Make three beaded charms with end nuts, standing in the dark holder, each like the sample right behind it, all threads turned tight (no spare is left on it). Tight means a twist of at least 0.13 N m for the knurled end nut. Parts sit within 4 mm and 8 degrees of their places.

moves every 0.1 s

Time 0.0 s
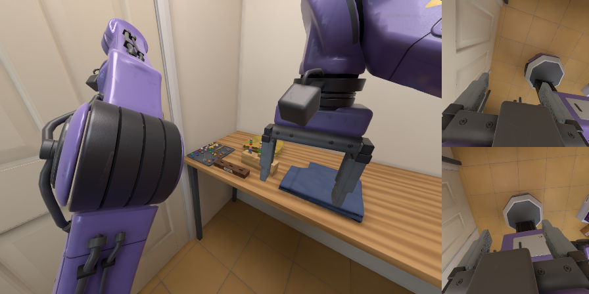C525 R530543299500600500584500446094e571525235 L444540353500600500584500446094e476520283 E532525

hold
R500498500 L500498500
R500494500e500495500 L500495500e500495500
R500489500e500489500 L500489500e500489500
R500483500e501482500 L500482500e501482500
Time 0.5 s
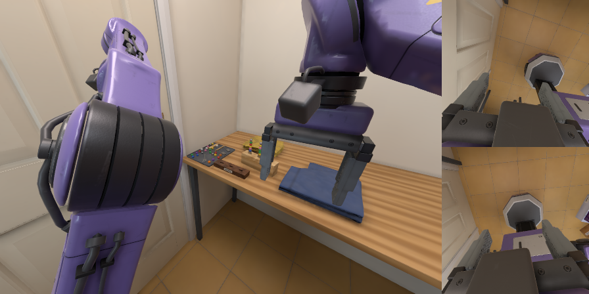C525 R530543299500600500584500446094e570524234 L444540353500600500584500446094e476520283 E532525

R500477499e500477500 L500476499e500477500
R500471499e497474499 L500471499e497474500
R500469500e495473499 L500469500e495473500
R500471500e496474500 L500471500e497474500
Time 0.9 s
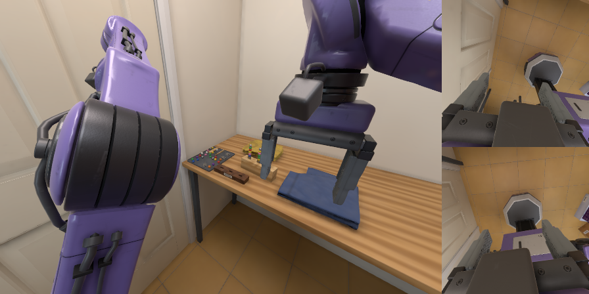C525 R530542299500600500584500446094e569524234 L444539353500600500584500446094e475520283 E532525

R500474500e499474500 L500474500e499474500
R500475500e500474500 L500475500e500474500
R501474500e500474500 L500474500e500474500
R500475500e501475500 L500475500e501475500
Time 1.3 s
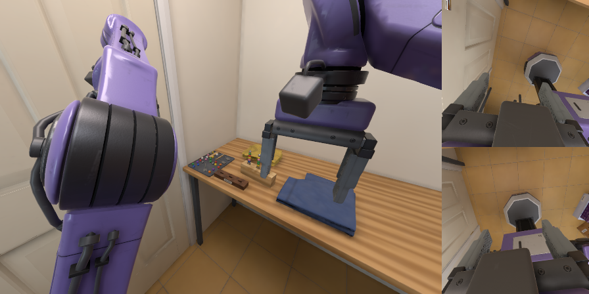C525 R530542299500600500584500446094e569524234 L444539353500600500584500446094e474520283 E532525

R500474500e500475500 L500475500e500475500
R500475500e501475500 L500476500e501475500
R500474500e500474500 L500474500e500474500
R500474500e500474500 L500474499e500474500
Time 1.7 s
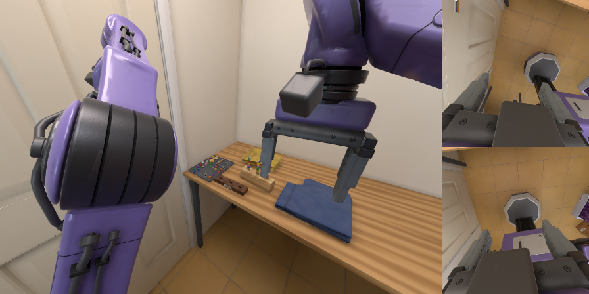C525 R530542299500600500584500446094e569524234 L444539353500600500584500446094e474520283 E532525

R500474500e500474500 L500473499e500474500
R500474500e500474500 L500474500e500474500
R500475500e501474500 L500474500e500474500
R500474500e501474500 L500474500e500474500
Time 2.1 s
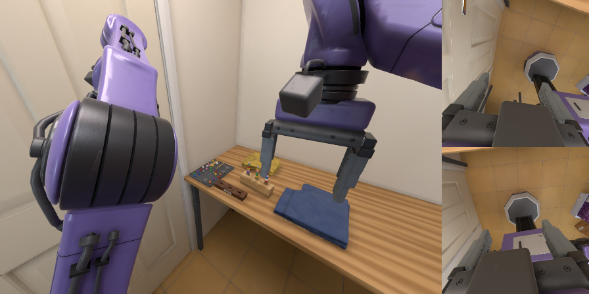C525 R530542299500600500584500446094e569524234 L444539353500600500584500446094e474520283 E532525

R500474500e501474500 L500474500e501474500
R500473499e500473500 L500473500e500474500
R500474499e500474500 L501474500e500474500
R500475500e501475500 L500475500e501475500
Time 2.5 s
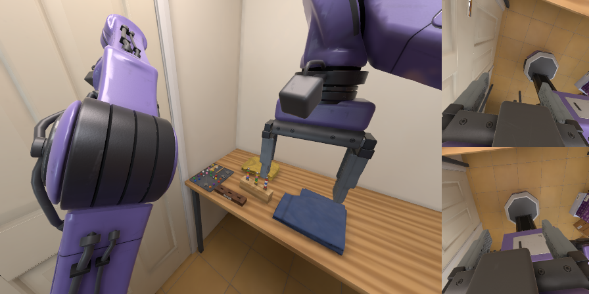C525 R530542299500600500584500446094e569524234 L444539353500600500584500446094e474520283 E532525

R500479500e504476501 L500479500e504476500
R500485500e506480501 L500485500e505480500
R501491500 L500492500e504488500
hold
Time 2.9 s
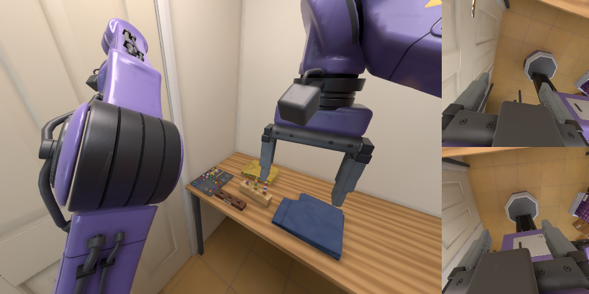C525 R530543299500600500584500446094e571525235 L444541353500600500584500446094e476520283 E532525

R500499500
L500499500
hold
hold
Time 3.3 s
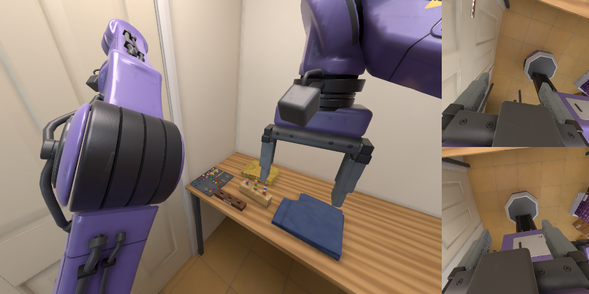C525 R530543299500600500584500446094e571525235 L444541353500600500584500446094e476520283 E532525

hold
B503500496
B508500487
B516500475
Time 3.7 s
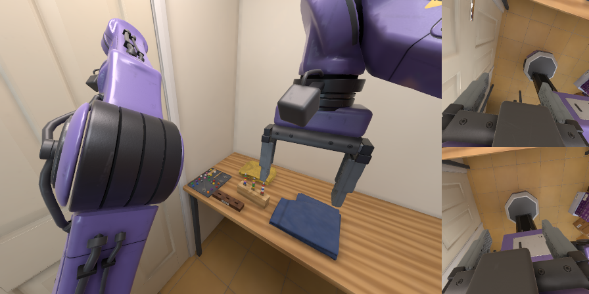C525 R530543299500600500584500446094e571525235 L444541353500600500584500446094e476520283 E532525

L504500502 B524499463
R505501502 B532499452
B538498443
L503500501 B543498435
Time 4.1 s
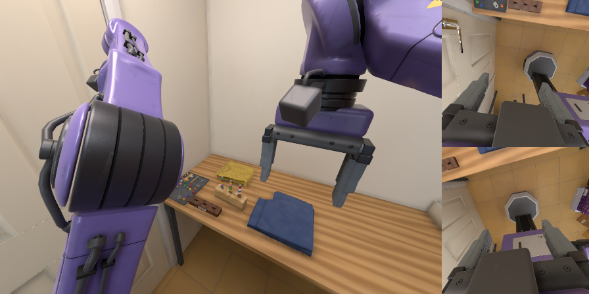C525 R530543298500600500584500446094e569525234 L445541353500600500584500446094e473520281 E532525

B548497429
L502499500 B551496424
B553496421
B553496421
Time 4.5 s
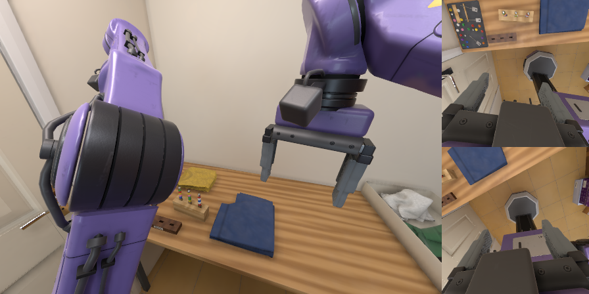C525 R530543298500600500584500446094e569525234 L445541353500600500584500446094e473520280 E532525

B553496422
B551496424
B548497430
B543497436
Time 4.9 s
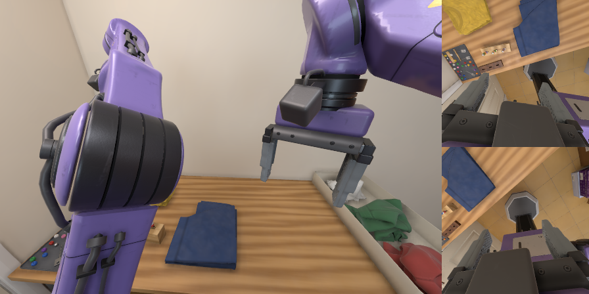C525 R530543298500600500584500446094e569525234 L445541353500600500584500446094e473520281 E532525

B538498443
B532498453
L498499497 B525499464
B517499474
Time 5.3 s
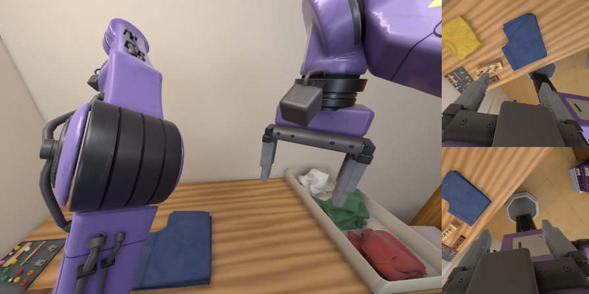C525 R530544298500600500584500446094e569524234 L445541353499600500584500446094e474520282 E532525

R497499498 B509499486
L496499497 B506499498
B511499512
B522500527
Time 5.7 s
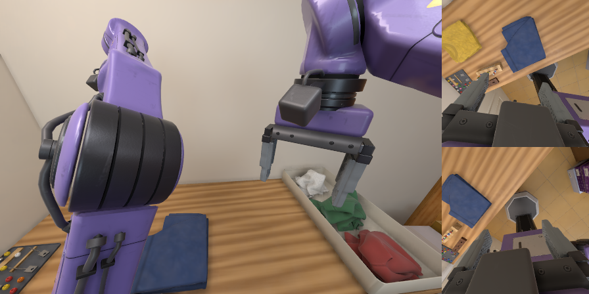C525 R530543299500600500584500446094e571525234 L444540353500600501584500446094e477521284 E532525

R501501504 L501502504 B534501542
L502503506 B545502555
B553503564
R499500503 L498501502 B560503572
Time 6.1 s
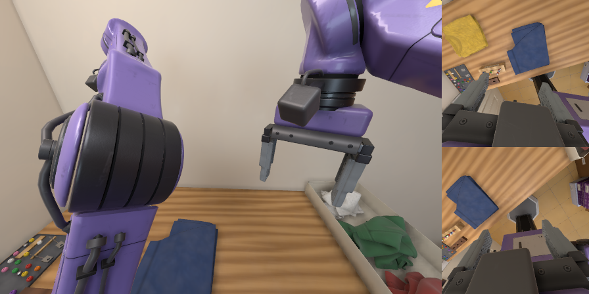C525 R530543299500600500584500446094e569525230 L444540353500600500584500446094e475520281 E532525

B564504576
R498500501 B567505580
B566505580
B564505575
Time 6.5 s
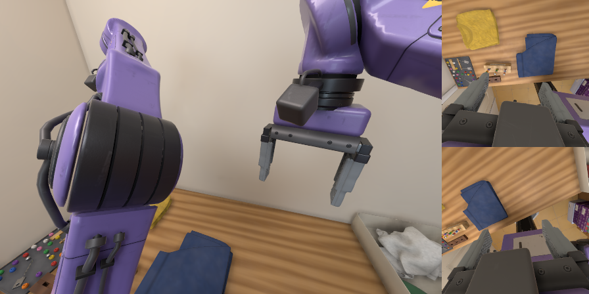C525 R530543299500600500584500446094e568525230 L444541353500600500584500446094e475520281 E532525

B559504569
B551504560
B542503549
B531502535
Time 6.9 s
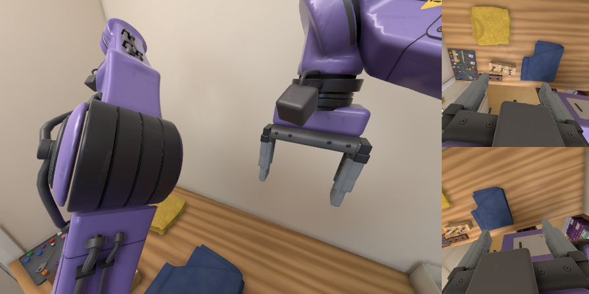C525 R530543299500600500584500446094e569525232 L444541353500600500584500446094e475520281 E532525

R499498496 L500499497 B520501520
hold
R501498495 L502498497
hold
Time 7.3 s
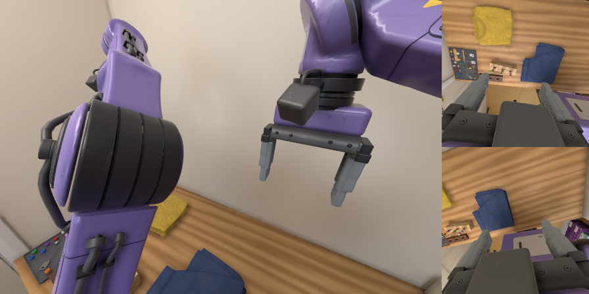C525 R530543299500600500584500446094e570525235 L444541353500600500584500446094e476520283 E532525

hold
hold
hold
hold
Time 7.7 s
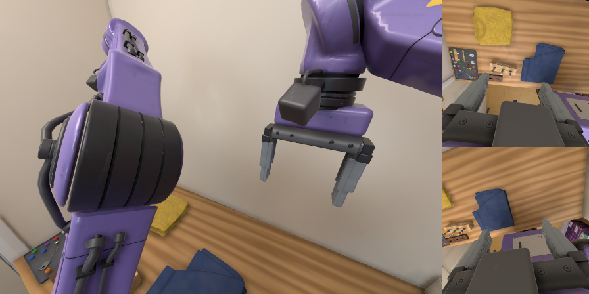C525 R530543299500600500584500446094e570524234 L444541353500600500584500446094e476520283 E532525

R500500499
hold
hold
hold
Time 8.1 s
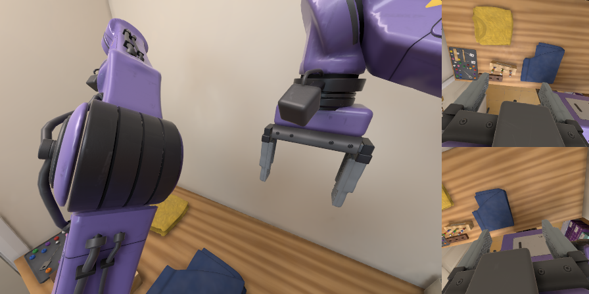C525 R530543299500600500584500446094e571525235 L444540353500600500584500446094e476520283 E532525

hold
E509501
E533505
E567510
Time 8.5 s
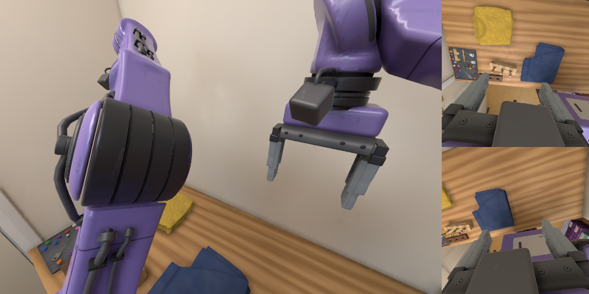C526 R535543296500600500580500441094e571524230 L453540357500600500580500441094e480520285 E536526

E600515
E625519
E634521
E629520
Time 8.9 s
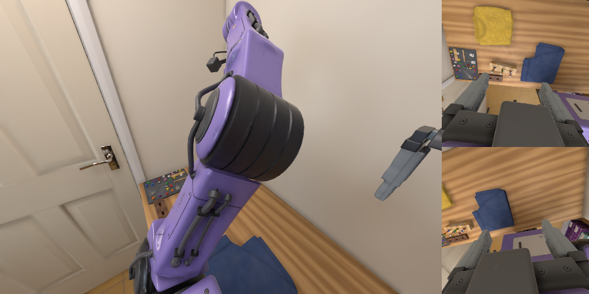C530 R564541270500600500541500409094e562523194 L522539363500600500541500409094e510518287 E565530

E607516
E573511
hold
hold
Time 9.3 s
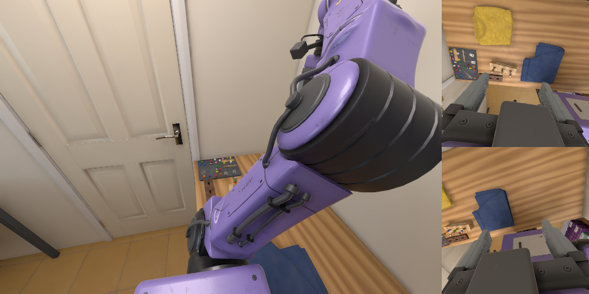C533 R573540248500600500511500401094e549522177 L562538349500600500511500401094e527517281 E583533

hold
hold
hold
hold
L500501500500500500460
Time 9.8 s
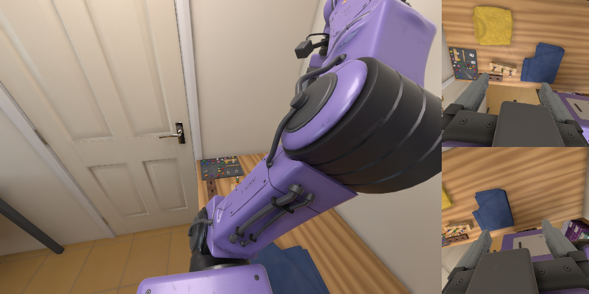C533 R574540248500600500510500401094e548522176 L563538349500600500510500401092e528517281 E584533

L498505504500498500460
L495512509500496501460
L491524517500492501460
L487536525500488502476
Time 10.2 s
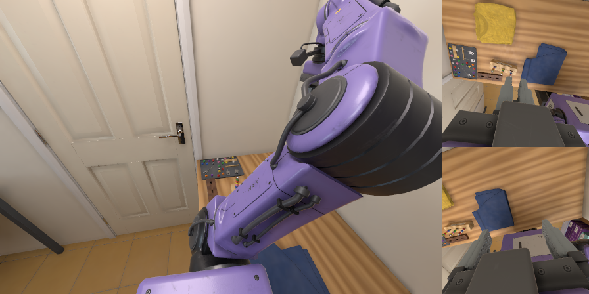C533 R574540248500600500510500401094e548522176 L561543353499600500516500401013e530518281 E584533

L484546532499485503500e523511507
L482551536499483503500e525513513
L481553538499482503500e525514518
L480554538500482503500e523515522
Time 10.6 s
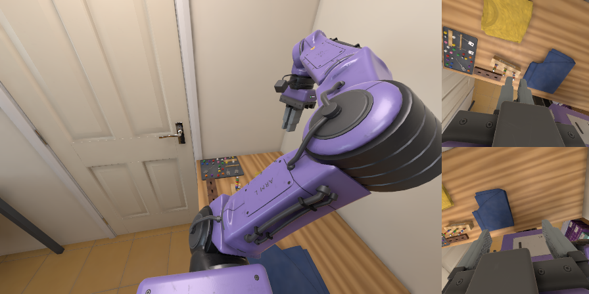C533 R574540248500600500510500401094e548522176 L555561365496600498536499407013e537522285 E584533

L480554538500482503500e522515526
L480554537500482503500e521516530
L481554537499482503500e519517534
L481554537499482503500e516519537
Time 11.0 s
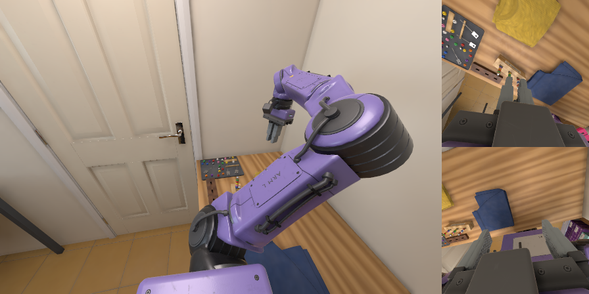C533 R574540248500600500510500401094e548522176 L548580378493600495555500417013e544527295 E584533

L481554538499482503500e513521540
L481554538499482502500e511523543
L481554537499482502500e508524545
L481554537499482502500e504525546
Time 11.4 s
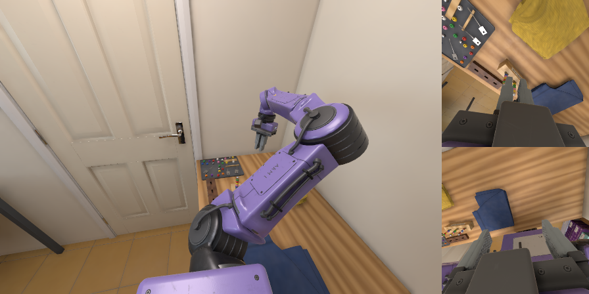C533 R574540248500600500510500401094e548522176 L542598391492599491572500431013e548535310 E584533

L482554537498482502500e500528547
L482554537498482501500e496530548
L482554537498483501500e492533548
L482554538498482501500e487534547
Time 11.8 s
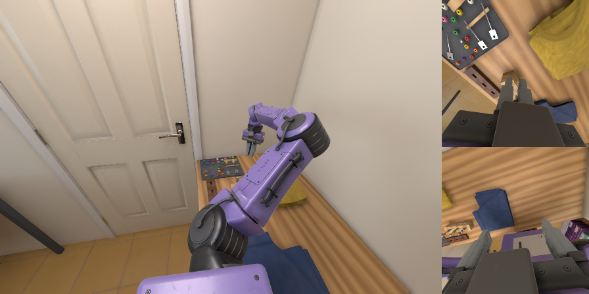C533 R574540248500600500510500401094e548521176 L535617404492599486585500448013e547545327 E584533

L482554537498482501500e483537548
L482554537498482501500
L482554537498482501500
L483553537499483501500
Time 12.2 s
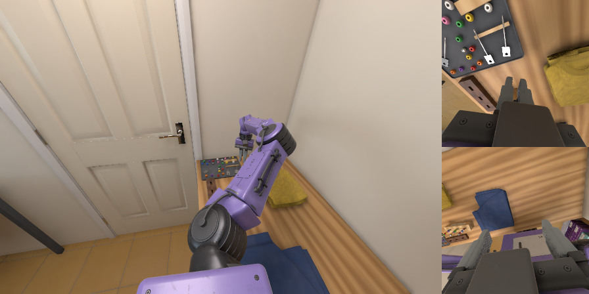C533 R574541248500600500510500401094e548522176 L529636417493598481594500467013e540559344 E584533

L485548533499484500500
L487541529499486500500
L491530521499489499500
L494520515500493499500
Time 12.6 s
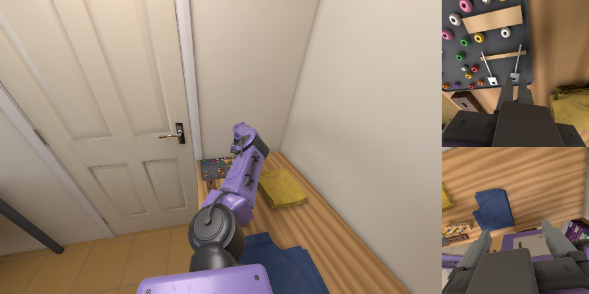C533 R574540248500600500510500401094e549522176 L524650426496597478598500482013e527574356 E584533

L497510508501496499500
L499504504
hold
hold
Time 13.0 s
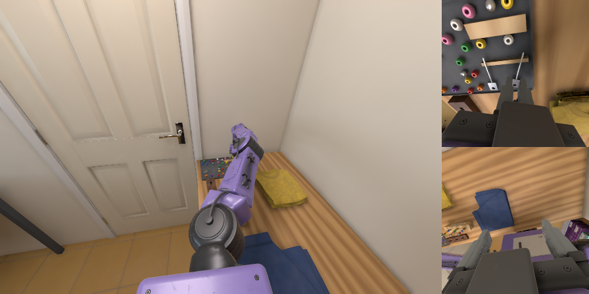C533 R574541248500600500510500401094e549522176 L524652428497598479599500485013e523578358 E584533

L500500500500500500500
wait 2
L502504500
L503509501
L503514501
